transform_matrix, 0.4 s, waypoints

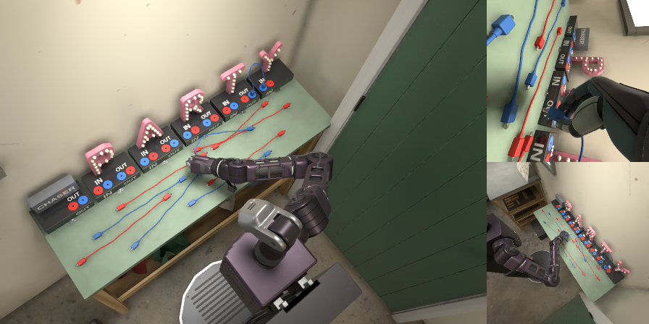R 477 -108 938, 70 -21 -69, 39 91 12, 7, tips 12 26 104, 21 47 105, 5 45 105, -9 35 47, -18 35 42. Base. Camera -16 257 2285, 26 -34 -90, -62 -78 11
matrix: -0.601 0.394 0.695 0.477 0.352 0.912 -0.212 -0.108 -0.717 0.118 -0.687 0.938; gripper: 0.007; thumb: 0.012 0.026 0.104; index: 0.021 0.047 0.105; middle: 0.005 0.045 0.105; ring: -0.009 0.035 0.047; little: -0.018 0.035 0.042
base: 0.000 0.000 0.000

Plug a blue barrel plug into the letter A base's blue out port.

matrix: -0.460 0.153 0.875 0.529 0.191 0.979 -0.071 -0.104 -0.867 0.134 -0.479 0.941; gripper: 0.000; thumb: 0.014 0.040 0.100; index: 0.019 0.040 0.102; middle: 0.005 0.039 0.102
